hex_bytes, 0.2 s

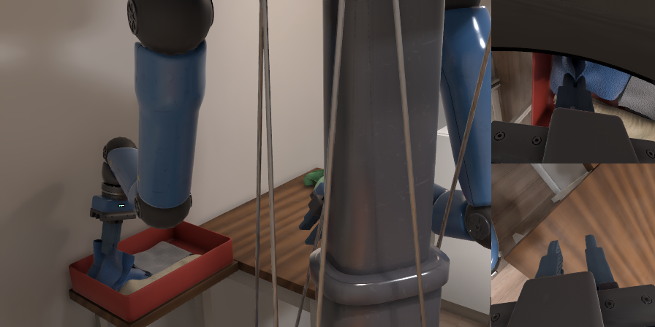R 115 582 1175, -46 81 36, -24 -50 83, 31. L -346 603 1184, -19 96 -21, 64 29 72, 3. Base. Camera 702, -2 33 94, 100 5 0

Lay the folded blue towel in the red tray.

800800800800800800ABA7F58AA8678B28087FCFFC800800800
